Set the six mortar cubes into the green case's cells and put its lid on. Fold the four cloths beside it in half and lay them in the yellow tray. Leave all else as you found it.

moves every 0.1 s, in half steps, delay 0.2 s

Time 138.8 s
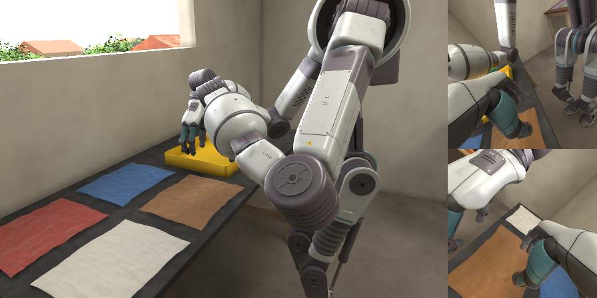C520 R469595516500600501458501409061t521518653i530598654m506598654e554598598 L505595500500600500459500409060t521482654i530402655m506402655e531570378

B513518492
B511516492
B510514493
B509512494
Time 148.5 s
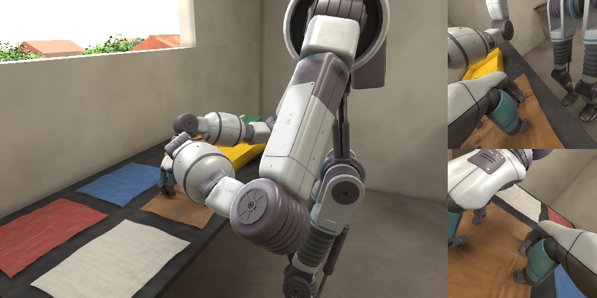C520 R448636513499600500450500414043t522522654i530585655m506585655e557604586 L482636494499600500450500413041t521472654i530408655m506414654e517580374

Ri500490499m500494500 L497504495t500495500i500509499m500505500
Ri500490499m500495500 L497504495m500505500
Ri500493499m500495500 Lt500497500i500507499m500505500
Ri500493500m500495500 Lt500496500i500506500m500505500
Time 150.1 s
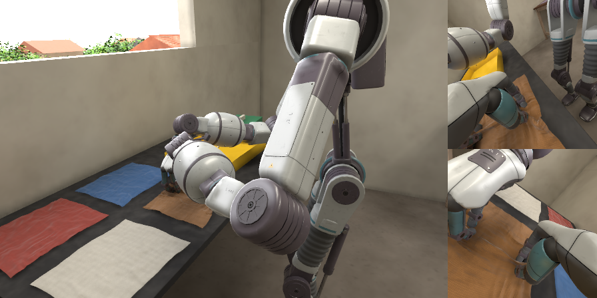C520 R448637514500600501450500414002t522536652i529555652m506561653e557604586 L482636494499600500450500413003t521456653i530428656m506438654e517580374

Rt502521494m500495499 Lt500501500i500509498
R498506498t502522494 Lt500497500i500507498m500501500
Lt501488497i499510496m500504498
Rt502523493i499489495 Lt502480494i499515494m500506497
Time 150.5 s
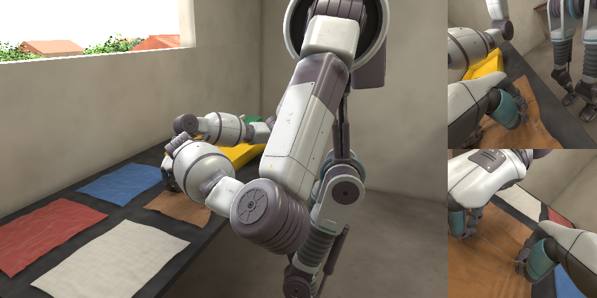C520 R448637513499600501450500414000t522537652i529556652m506556652e557604586 L482636494499600500450500413000t522457653i530433656m506440654e517580374

R498508498 Lt503478492i499516493m500506497
Lt503479492i499516493
R498506500 Lm501503498
L498506500
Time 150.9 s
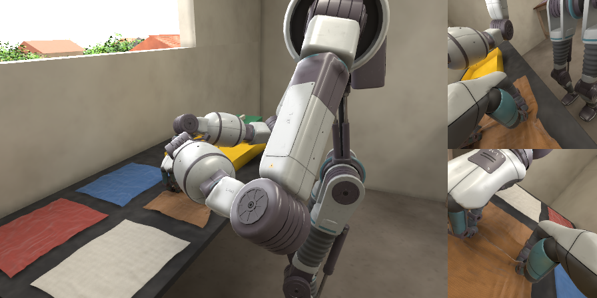C520 R448637513500600501450500414000t521537653i527557653m506555652e557604586 L482636494499600500450499413000t521453652i530436655m506444652e517580374

hold
hold
hold
R498502500 L496502499
R498496500 L496496499
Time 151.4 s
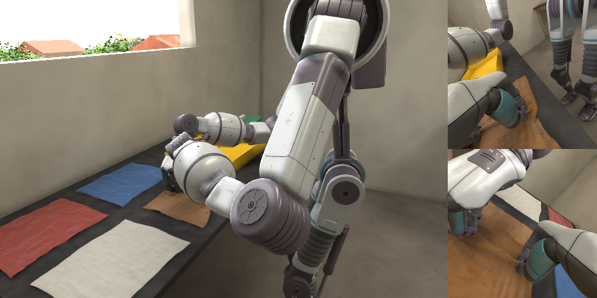C520 R448637513500600501450500414000t521537653i526557653m506555652e557604586 L483636494499600500450499413000t520453652i528436655m507444652e517580374

R498490500 L496490499
R498482500 L500482500
R500478500 L502478500
R502474500 L502474500
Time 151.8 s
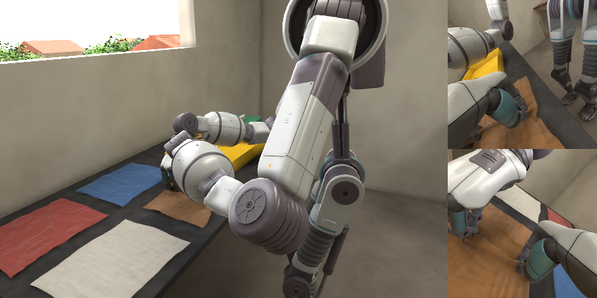C520 R448635513499600500450500413000t521537653i526557653m506555652e557604586 L482634493499600500450499413000t520452652i528436655m506444652e517580374

R502472500 L500470500
R500468500 L500468500
R500468500 L500468500
R500470500 L500472500
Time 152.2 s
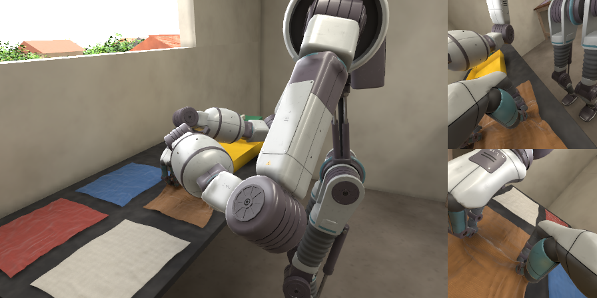C520 R448629513499600500450500413000t521537653i526557653m506555652e555603587 L482628494499600500450499413000t520452652i528436655m507444652e515578373

R500476500 L500476500
R500484500 L500482500
R500492500
hold
